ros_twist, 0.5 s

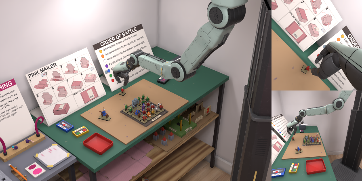R 562 -485 96, -5 -21 -98, 84 -53 7, 9, tips 20 36 148, 21 76 150, 8 53 89, -14 49 79. Base. Camera 287 1518 1370, 8 -83 -55, -100 -9 -1

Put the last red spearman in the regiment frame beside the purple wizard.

twist: {linear: {x: 0.001, y: -0.004, z: -0.012}, angular: {x: 0.00, y: 0.01, z: 0.02}}
gripper: {position: 0.009}
thumb: {thumb_x: 0.000, thumb_y: 0.000, thumb_z: 0.000}
index: {index_x: 0.000, index_y: 0.000, index_z: 0.000}
middle: {middle_x: 0.000, middle_y: 0.000, middle_z: 0.000}
ring: {ring_x: 0.000, ring_y: 0.000, ring_z: 0.000}
cmd_vel: {linear: {x: 0.000, y: 0.000}, angular: {z: 0.000}}
